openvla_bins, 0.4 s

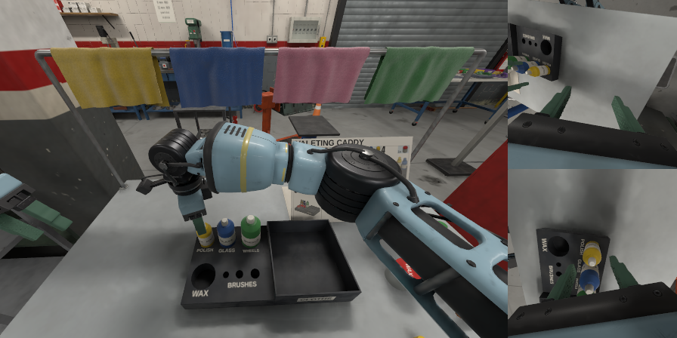R -144 132 447, 1 79 62, -39 -56 73, 62. L -426 123 349, 36 72 60, -93 31 18, 75. Base. Camera 1335, 0 -79 -62

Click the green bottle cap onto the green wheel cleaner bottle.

153 100 109 128 128 128 144 128 128 128 128 128 128 174 128 128 128
